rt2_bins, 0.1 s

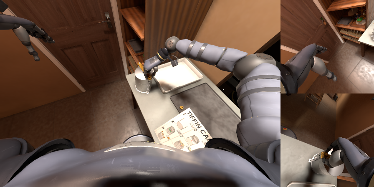R 527 -62 1010, -1 0 -100, -19 98 0, 12, tips 16 27 124, 15 63 125, 7 45 69, -10 42 62, -22 40 56. L 480 401 1242, 0 0 -100, -100 0 0, 96, tips 15 12 123, 21 -106 124, 4 -106 125, -13 -107 122, -28 -104 102. Base. Camera 118 0 1485, 51 0 -86, 0 -100 0

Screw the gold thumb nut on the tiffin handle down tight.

0 128 128 128 128 128 128 210 128 127 128 128 129 128 128 128 128 128 128 128 128 128 128 128 128 128 128 128 128 0 128 128 128 128 128 128 128 128 128 128 128 128 128 128 128 128 128 128
